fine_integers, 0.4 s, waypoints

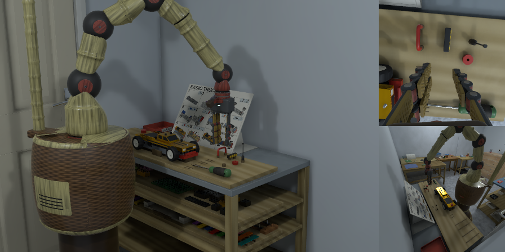R 408 -403 117, 0 1 -100, -20 -98 -1, 38. Camera -1469 -1260 697, 85 46 -25, 47 -88 -1
40783,-40337,11687,-31209,3087,58,3810

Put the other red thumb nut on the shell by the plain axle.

39961,-46614,8348,-31263,-2923,27,3813
